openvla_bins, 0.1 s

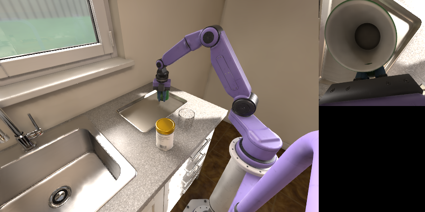R 16 -43 835, 1 81 59, 99 7 -11, 18. Camera 1441, 0 -80 -60

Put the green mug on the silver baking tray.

128 133 132 128 128 128 0
